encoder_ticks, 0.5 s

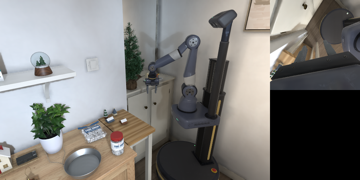R joints 22 7 112 -5 59 77, 332 -128 135, 0 -9 -100, -100 10 -1, 58. Torso joints 447. Base. Camera 667 1070 648, -15 -92 -37, -99 17 -2
2296,2126,3325,1986,2722,2919,58,447,0,0,2048

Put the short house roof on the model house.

2116,2255,3197,2018,2728,2937,58,447,0,0,2048
